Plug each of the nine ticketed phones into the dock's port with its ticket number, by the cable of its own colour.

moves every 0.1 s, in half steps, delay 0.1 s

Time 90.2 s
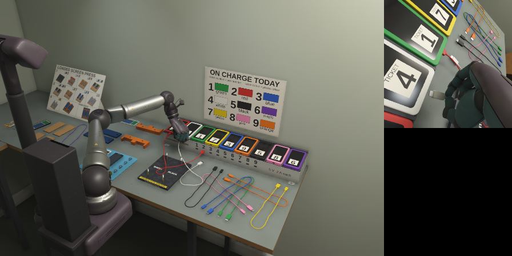C530 R485733611484599499579512440000t514540607i519552609m507545562r490543556l478542551e396683577

hold
R504506499498500502500
R509512504
R513514506
R510508510
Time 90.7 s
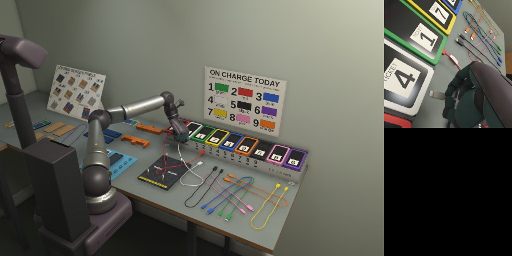C530 R486735612483599497579512440000t514540607i519552609m507545562r490543556l478542551e398684578

R508502510
R506498511t507522484i505479483
Rt506518487i504482486r500501499
Rt507520485i505480484
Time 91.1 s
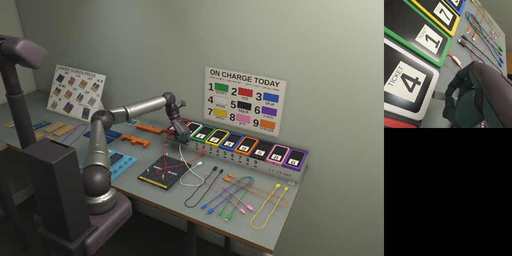C530 R487735613483598497579512440000t514541607i519552609m507545562r490543556l478542551e399684578

Rt507522483i505478481
Rt508523482
hold
Ri506477480
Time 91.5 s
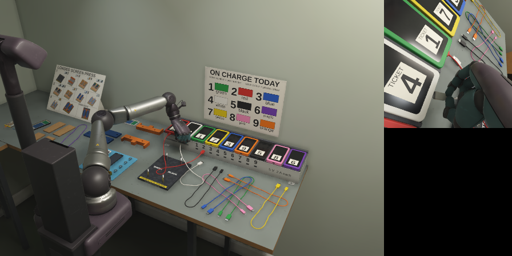C530 R487736613483598497579512440000t513541607i519552609m507545562r490544556l478542551e400685578

hold
hold
R498496498
R494494491
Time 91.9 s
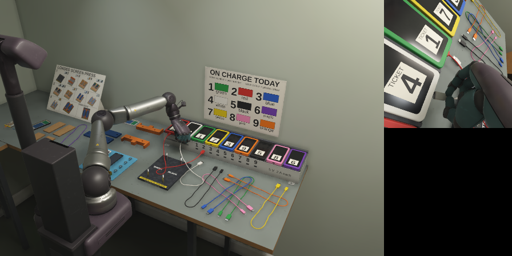C530 R487736613483598497579512440000t513541607i519552609m507545562r490544556l478542551e400685578

R490488486
R491484484
R492484486t507520485i505480484
hold
